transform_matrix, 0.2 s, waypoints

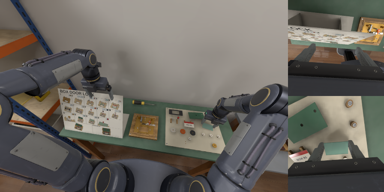R 469 -384 898, 0 0 -100, -26 -97 0, 66. L 404 298 1152, 0 0 -100, 0 -100 0, 110. Base. Camera 51 11 1588, 66 10 -74, 14 -99 0
right matrix: 0.966 -0.258 -0.004 0.469 -0.258 -0.966 0.001 -0.384 -0.005 0.000 -1.000 0.898; gripper: 0.066
left matrix: 1.000 0.000 -0.002 0.404 0.000 -1.000 0.000 0.298 -0.002 0.000 -1.000 1.152; gripper: 0.110
base: 0.000 0.000 0.000

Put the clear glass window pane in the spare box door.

right matrix: 0.967 -0.254 -0.005 0.465 -0.254 -0.967 0.001 -0.367 -0.005 0.000 -1.000 0.937; gripper: 0.057
left matrix: 1.000 0.000 -0.001 0.404 0.000 -1.000 -0.001 0.298 -0.001 0.001 -1.000 1.152
